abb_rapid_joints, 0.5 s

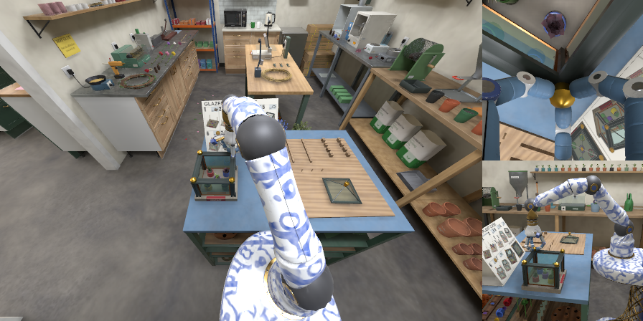R joints -33 36 -19 79 13 67 9, 558 190 1044, -1 1 -100, 100 5 -1, 19, tips 0 -18 132, 15 8 132, -15 9 132. Torso joints 582. Base. Head 0 49. Camera 19 152 1603, 66 0 -75, 0 -100 0
MoveAbsJ [-33.0,36.3,-19.4,79.4,13.3,66.6,8.9], vmax, fine, tool0;
g_MoveTo 18.9;
Set_thumb [0.0,-17.7,131.5];
Set_index [15.3,7.6,132.0];
Set_middle [-14.9,9.4,131.7];
Set_torso [581.5];
Set_base [0.0,0.0,0.0];
Set_head [0.0,48.7];

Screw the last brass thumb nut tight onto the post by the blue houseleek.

MoveAbsJ [-42.3,39.1,-34.9,79.5,23.6,69.0,69.2], vmax, fine, tool0;
g_MoveTo 4.2;
Set_thumb [0.0,-10.9,127.3];
Set_index [2.8,1.5,124.0];
Set_middle [-3.7,1.8,123.7];
Set_base [-0.1,0.0,0.0];
Set_head [-0.1,48.7];
